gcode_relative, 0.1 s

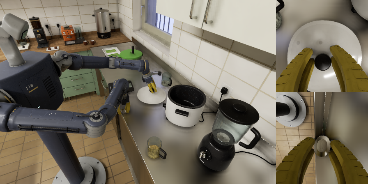R 434 266 7, 0 0 -100, 82 57 0, 35. L 614 513 73, 39 12 -91, 29 -96 0, 39. Camera 759 -474 802, -22 76 -61, 96 28 0

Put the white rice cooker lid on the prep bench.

T1 G91 G1 X0.0 Y0.0 Z0.0 A0.0 B0.0 C0.0 S30.0
T2 G91 G1 X0.2 Y0.0 Z-4.4 A0.0 B0.0 C0.0 S29.9
